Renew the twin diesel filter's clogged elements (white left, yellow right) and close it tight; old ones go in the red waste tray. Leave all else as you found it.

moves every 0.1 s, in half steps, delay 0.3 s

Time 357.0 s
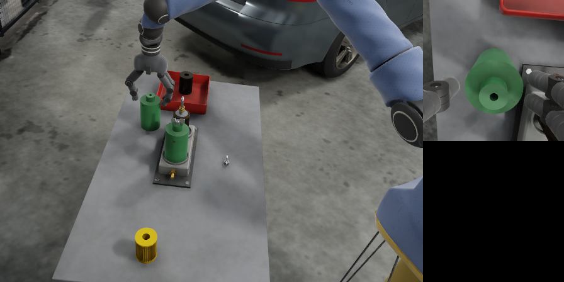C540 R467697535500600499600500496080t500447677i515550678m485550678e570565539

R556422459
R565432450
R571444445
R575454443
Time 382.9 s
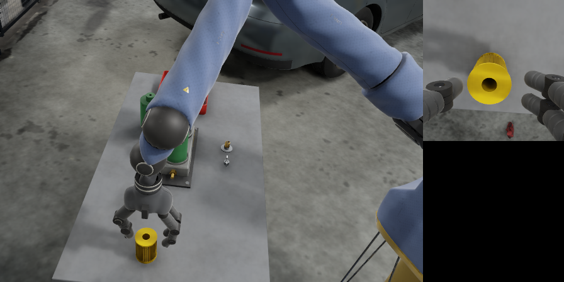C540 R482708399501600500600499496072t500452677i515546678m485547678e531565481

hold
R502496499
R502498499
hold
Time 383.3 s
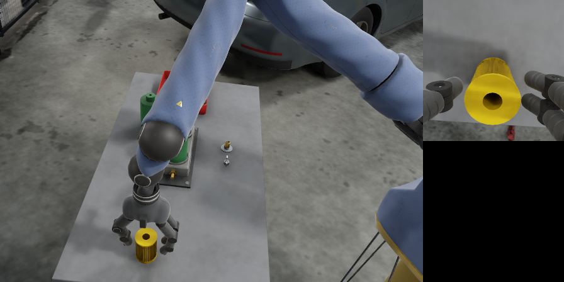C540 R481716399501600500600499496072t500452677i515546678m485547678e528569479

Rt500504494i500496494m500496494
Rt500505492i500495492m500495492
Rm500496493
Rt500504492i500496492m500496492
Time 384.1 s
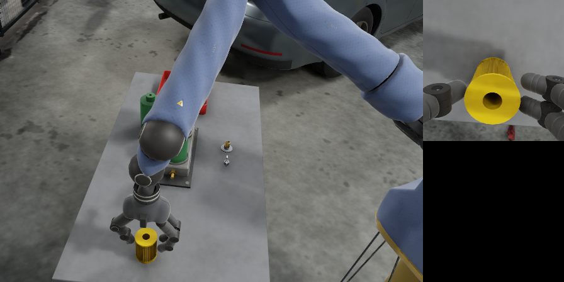C540 R481715399500600500600500496058t500459667i515539668m485539668e528569479

Rt500502497m500495498
Rt500500501i500496499m500501500
Rt500501502i500500499m500499499
Rt500505502i500498499m500497498
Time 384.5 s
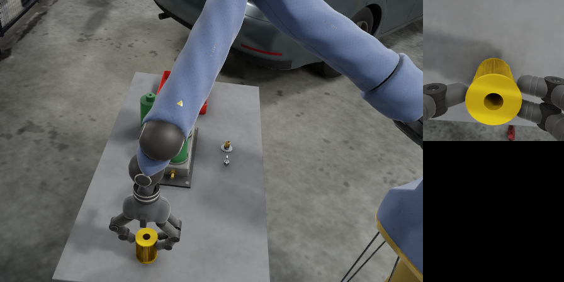C540 R481716399500600500600500496050t500462662i515534661m485534661e528569479

Rt500509499i500497498m500494497
Ri500496499
R502492499t500509495i500494498m500493498
R502466499i500494499e505494506
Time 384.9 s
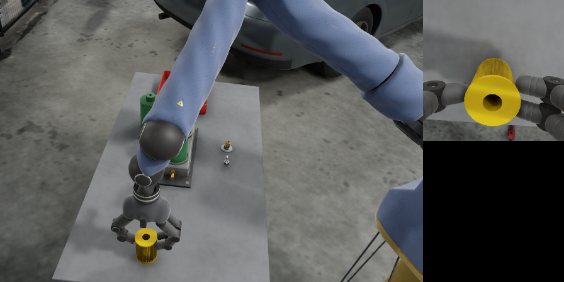C540 R481716399500600500600500496048t500462663i515532660m485534660e528569479

R503436501501500502500t500508495e517478512
R505410511e527464520
R508398523
R509400538
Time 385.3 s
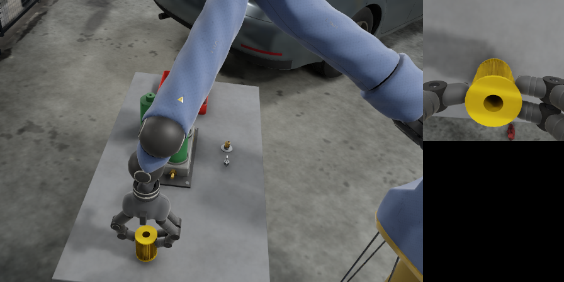C540 R481711399500600500600500496046t500464662i515532659m485534660e529568480

R510408555
R510416568
R512422578
R516430587e550486569
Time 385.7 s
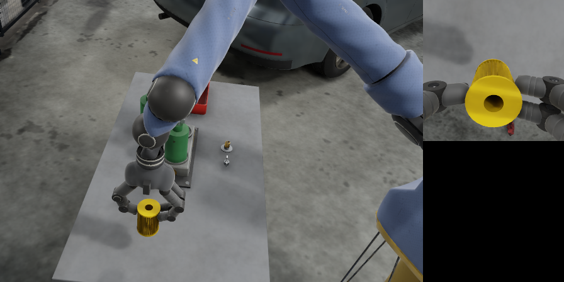C540 R482691406499600499600501496046t500464661i515532660m485534660e537558488

R516438592e549492572
R517446598e550496569
R516450601e551500567
R517456602e550506565
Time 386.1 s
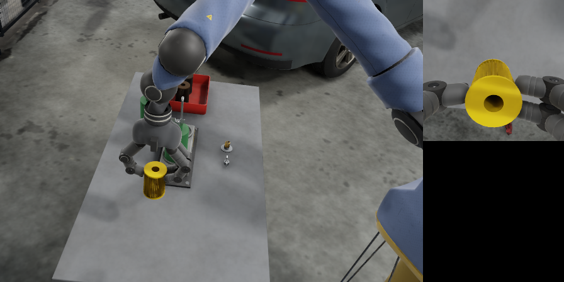C540 R484675423499600499600501496046t500464661i515532660m485534660e549552503

R518460604504500498500e550508565
R518466606
R518470606
R517474609
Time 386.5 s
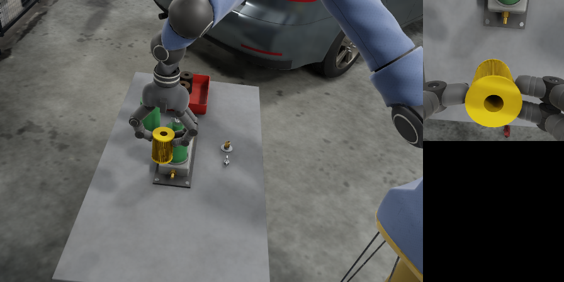C540 R487665445499600499600501496046t500464661i515532660m485534660e562552520

R517476609
R518482606e556494536
R518486606e564458510
R518488606e565440494
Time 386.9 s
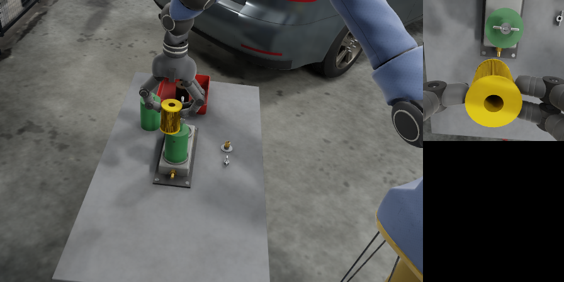C540 R490660468500600499600500496046t500464661i515532660m485534660e574555535

R519490608e561446494
R519500612e553464500
R517510607e537492514
R515524584
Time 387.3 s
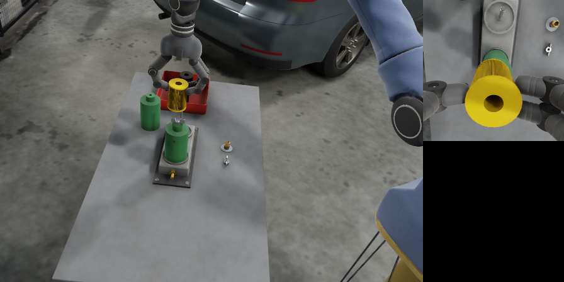C540 R493657491500600499600500496046t500464661i515532660m485534660e588549541

R511530552
R506520523
hold
hold
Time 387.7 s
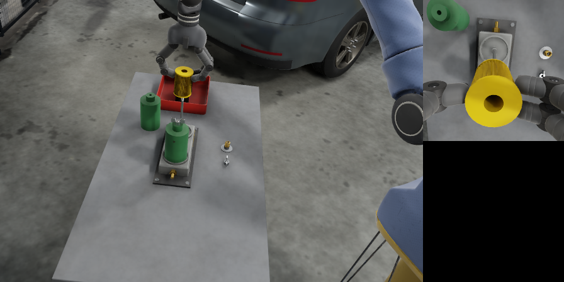C540 R496661512500600499600500496046t500464661i515532660m485534660e599546544

hold
hold
R503526501503500496500
R501556502502500495500
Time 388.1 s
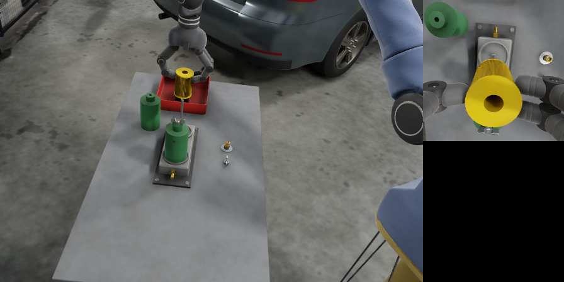C540 R496663514500600500600500496046t500464661i515532660m485534660e599547545

R500576500
R502580499
R504584498
R504584498
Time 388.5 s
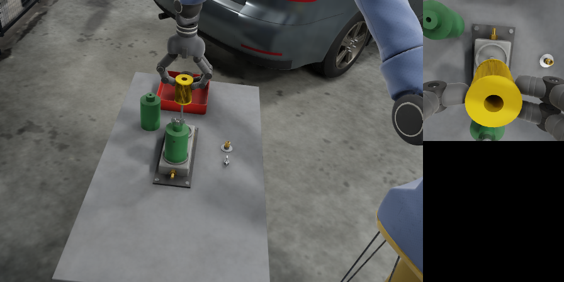C540 R496672514502600501600498496046t500464661i515532660m485534660e595550545

R504582498
R504580500
R504562498
R504540498
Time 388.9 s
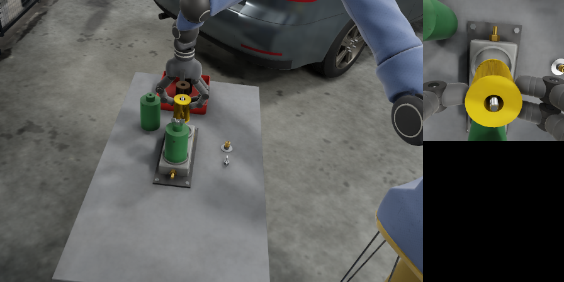C540 R496691514503600500600497496046t500464661i515532660m485534660e589560549

R504516498
hold
hold
Rt500504499i500497500m500496500
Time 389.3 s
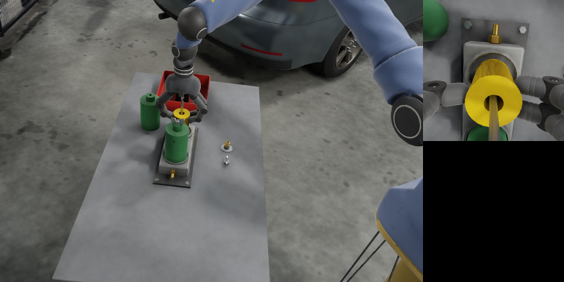C540 R496704514503600500600497496046t500464661i515532660m485534660e585568552

Rt500501500i500499500m500499500
Rt500499501i500502500m500501501
Rt500497505i500503501m500503504
Rt500495507i500504503
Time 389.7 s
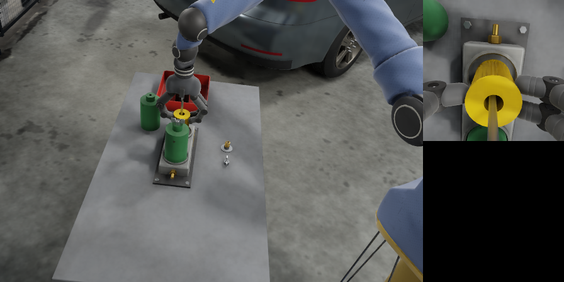C540 R496704514502600500600498496047t500463661i515532660m485534660e585568552

Rt500491511i500510513m500508512
Rt500493511i500512517m500510515
hold
Rt500498504i500503506
hold
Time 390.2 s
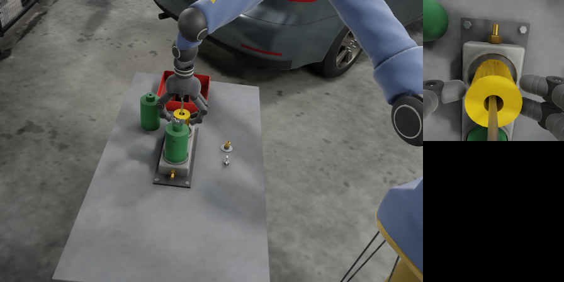C540 R496704514502600500600498496063t500455671i515540668m485541669e585568552

Rt500501499
Rt500502499
Rt500500499
Rt500499500
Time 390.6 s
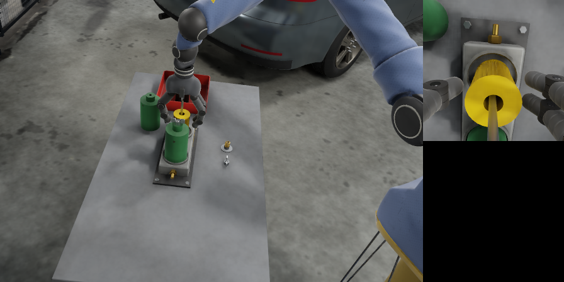C540 R496704514502600500600498496072t500452677i515546678m485547678e585568552

R502480499
R504450498500500504500
R504418498
R504396498
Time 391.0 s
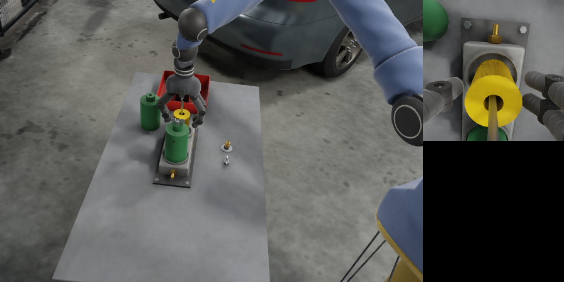C540 R496704514502600500600498496072t500452676i515546678m485547678e585568552

R502386499500500500500
R501388497
R516406497
R544434495
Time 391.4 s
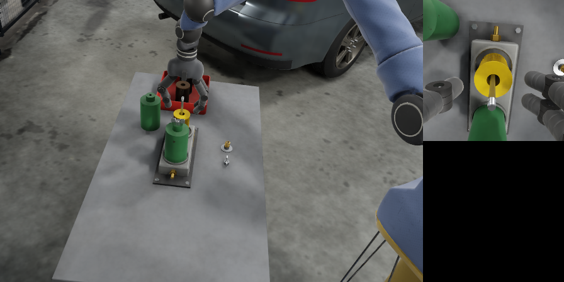C540 R496685514500600500600500496072t500452676i515546678m485547678e592560551

R575468496
R598496492
R608524490e569512534
R601546490e559518532
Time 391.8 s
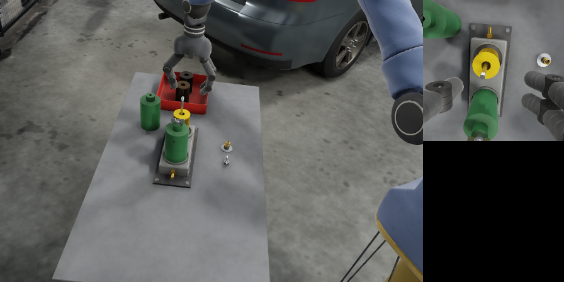C540 R502668514499600500600501496072t500452676i515546678m485547678e601550549

R591566491
R575582491
R563592493
R548598495
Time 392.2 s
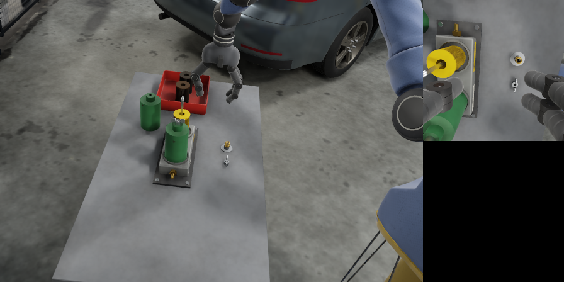C540 R524675512499600500600501496072t500452676i515546678m485547678e617552556

R536604497
R525608497
R514598498
R508576498
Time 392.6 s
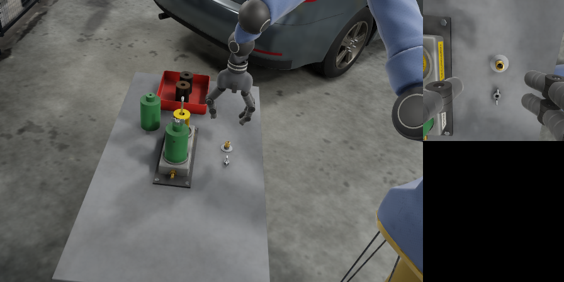C540 R536697511500600500600500496072t500452676i515546678m485547678e619560562

R504548498
R504520498
hold
hold
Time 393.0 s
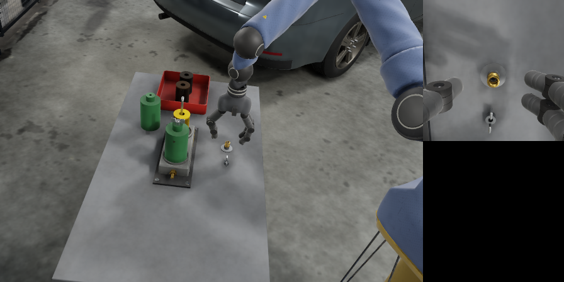C540 R538717511501600500600499496072t500452676i515546678m485547678e612571566

R502504499t500506491i500492487m500492487
R502514499t500511486i500488482m500488482
R502518499t500512484i500489485m500489484
R502518499t500509492i500501500m500501500
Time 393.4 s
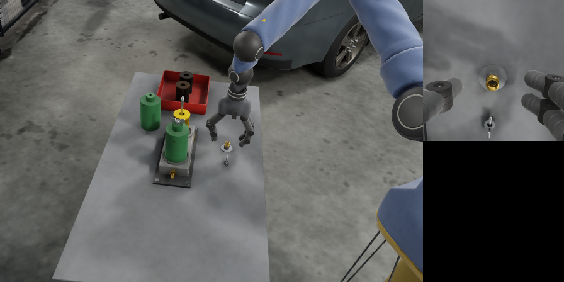C540 R538718511500600500600500496071t500452676i515546678m485546678e611573566

R502516499t500500502i500502503m500502503
R502516499t500494506i500498498m500497498
R502516499t500497499i500496495m500496495
R502516499t500503494m500497496
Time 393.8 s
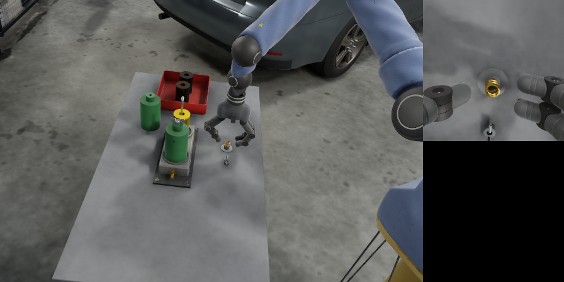C540 R538723511500600500600500496048t500466661i515536664m485536664e609576567

R504516498t500505494i500502500m500502500
R504518498t500505496i500499499m500498499
R502514499t500500499i500498499
R502508499t500498501i500501500m500501500
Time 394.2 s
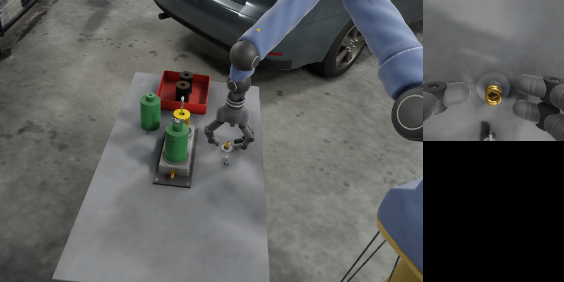C540 R538727511500600500600500496046t500464661i515533661m485533661e607578567

Rt500501500i500498500m500499500
Ri500499500
Rm500499500
Ri500499500
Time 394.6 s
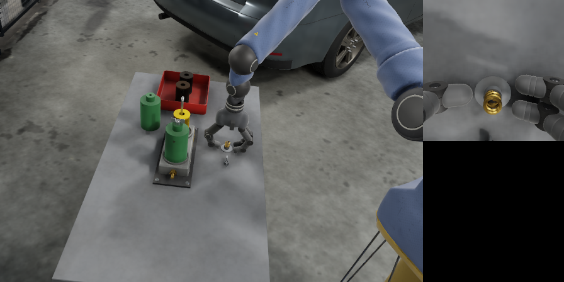C540 R538730511500600500600500496044t500465659i515532660m485532660e606581568

Rt500504500i500496500m500496500
Rt500505500i500495500m500495500
Ri500495500m500495500
Rt500503500i500495500m500495500
Rt500502500i500495500m500495500
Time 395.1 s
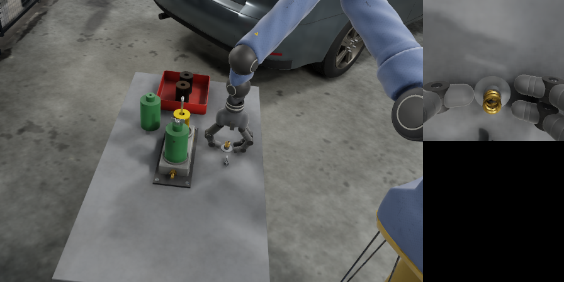C540 R538730511500600500600500496040t500468658i515531660m485531660e606581568

Rt500498500i500495500m500500501
Rt500499500i500499500
Rt500501499i500499499m500499499
Rt500503499i500499499m500498499
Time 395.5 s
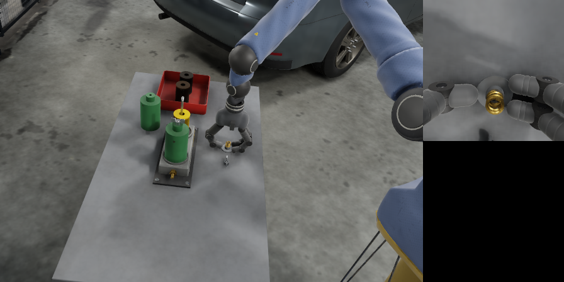C540 R538730511500600500600500496031t500472659i515525660m485526660e606581568

Rt500503499i500498499m500497499
Rt500503499
Rt500504499i500497499m500497499
hold
Rm500496499
Rt500504498
R502496499
R502480499
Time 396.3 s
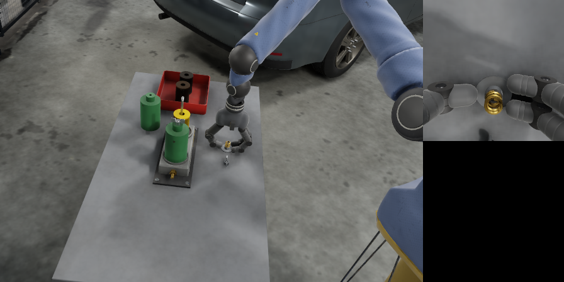C540 R538730511500600500600500496030t500472659i515524660m485525660e606581568

R501456497t500505498
R499424498i500496499
R497400499
R491386500
R485386500i500496498m500495498
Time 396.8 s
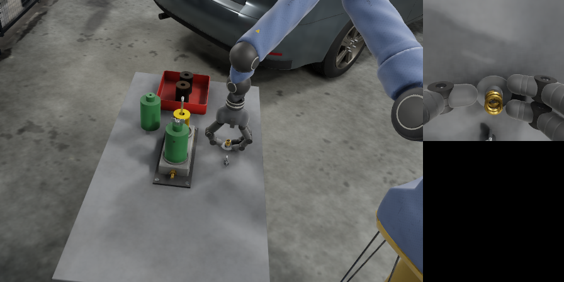C540 R538726511500600500600500496030t500472659i515524660m485525660e608578567

R476390500
R466394503
R453398502
R440406504e482468475
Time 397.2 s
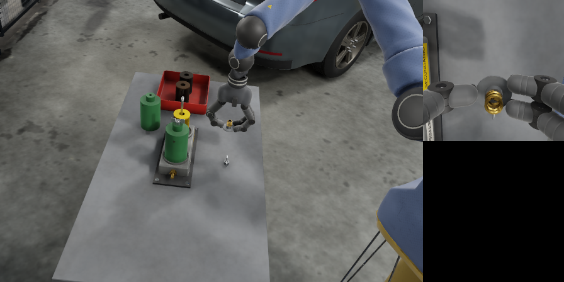C540 R536703511500600501600500496030t500472659i515523660m485525660e616565564

R423424505e459476473
R408444505e439488473
R400472507e422508479
R400496507e417542497
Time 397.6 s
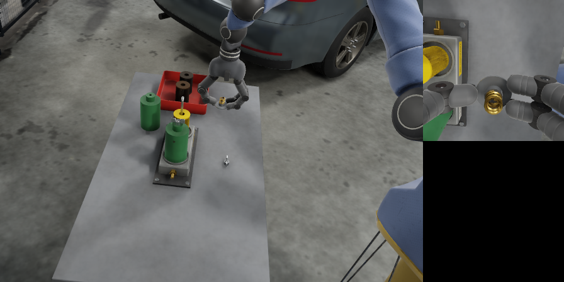C540 R526682512500600500600500496030t500472659i515523660m485525660e617557559

R417516507e427538494
R443524506e447522490
R471514500e469512495
R493502499
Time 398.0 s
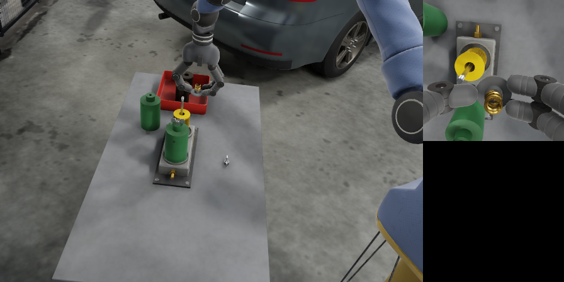C540 R504675513501600500600499496030t500472659i515523660m485525660e601558554

hold
hold
hold
R501500497
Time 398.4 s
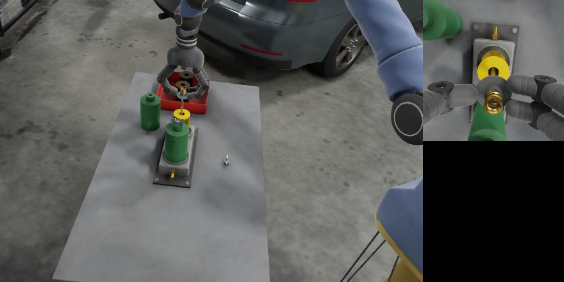C540 R496679514501600500600499496030t500472659i515523660m485525660e594560552

R501500497
R504502498
R504504498
R504504498
